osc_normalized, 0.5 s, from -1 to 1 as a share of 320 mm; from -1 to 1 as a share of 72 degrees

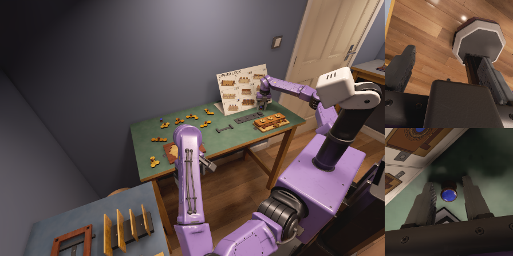R 564 -500 15, 0 0 -100, -77 -64 0, 40. L 350 360 192, 0 0 -100, 0 -100 0, 94. Base. Camera 32 585 748, 62 -48 -63, -65 -75 -7

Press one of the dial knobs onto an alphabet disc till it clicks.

[0.000, 0.003, 0.030, 0.000, 0.000, 0.000, 1.00, 0.000, 0.000, 0.000, 0.000, 0.000, 0.000, -1.00, 0.000, 0.000, 0.000]
